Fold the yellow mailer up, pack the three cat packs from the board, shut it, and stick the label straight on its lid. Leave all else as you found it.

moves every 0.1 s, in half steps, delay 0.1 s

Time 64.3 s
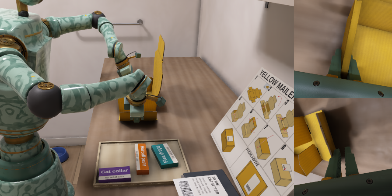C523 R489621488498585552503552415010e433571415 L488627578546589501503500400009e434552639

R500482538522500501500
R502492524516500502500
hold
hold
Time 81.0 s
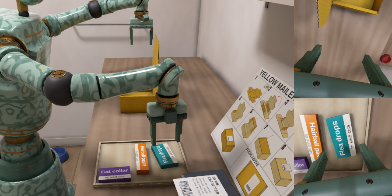C523 R513617435501600500597499525068e441566423 L493577603500600501400500498085e432538638

R499562508
R498542502
R498522500
R498508500
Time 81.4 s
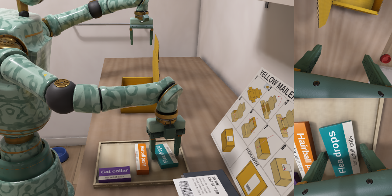C523 R513629436501600500597499525068e441572424 L493577602500600501400500498085e432538638

hold
hold
R498498500500500500496
hold
R500500500500500500496
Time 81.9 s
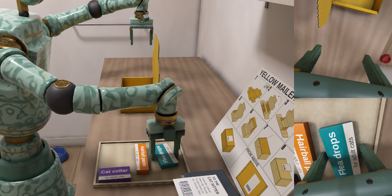C523 R513630436501600499597499525065e441573424 L493577603500600501400500498085e432538638

hold
R498498500500500500496
hold
R500498498500500498496
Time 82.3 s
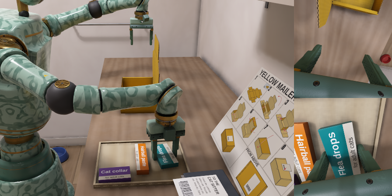C523 R513630437501600499597499525057e441573424 L493577603500600500400500498085e432538638

hold
R498500500500500500496
hold
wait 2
R500482500
